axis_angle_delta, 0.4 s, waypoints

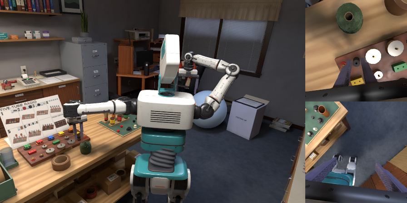R 341 -150 406, 0 0 -100, 0 -100 0, 128. L 179 612 59, 0 0 -100, -65 76 0, 32. Base. Camera -1086 44 884, 93 3 -37, 5 -100 5

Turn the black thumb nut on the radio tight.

right position: 0.0 0.0 -0.1
left position: -0.1 0.1 0.0; rotation: 0.00 0.00 1.00 50.7
base: 0.0 0.0 0.0
